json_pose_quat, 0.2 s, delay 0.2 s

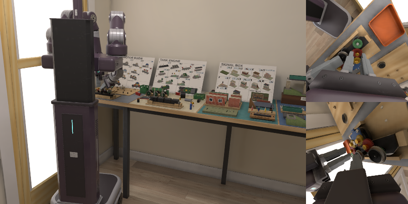R 343 -6 72, 48 64 -60, -36 -48 -80, 0. L 384 42 80, 0 0 -100, 92 39 0, 23. Base. Camera -1591 -627 507, 96 12 -26, 13 -99 3
{"right": {"position": [0.343, -0.006, 0.072], "rotation": [0.424, -0.850, 0.279, -0.140], "gripper": 0.000}, "left": {"position": [0.384, 0.042, 0.080], "rotation": [0.002, -0.552, -0.834, 0.001], "gripper": 0.023}, "base": [0.000, 0.000, 0.000]}

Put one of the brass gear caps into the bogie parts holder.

{"right": {"position": [0.344, -0.004, 0.063], "rotation": [0.416, -0.854, 0.281, -0.136]}, "left": {"position": [0.385, 0.043, 0.060], "rotation": [0.001, -0.552, -0.834, 0.002]}}
